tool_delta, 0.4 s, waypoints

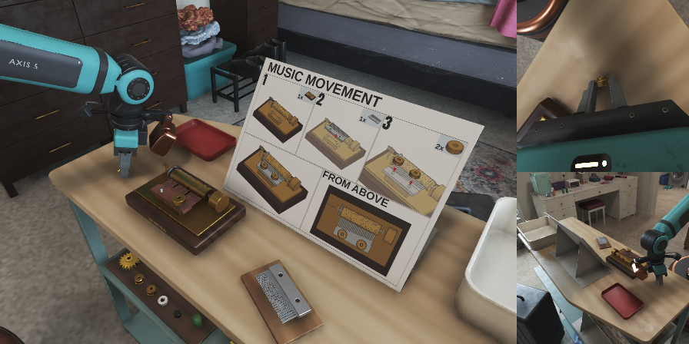R -311 525 669, -23 97 -6, -27 0 96, 23. Camera 1304, 1 62 78, 100 -1 0

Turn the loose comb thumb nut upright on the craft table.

R503500499500468500477
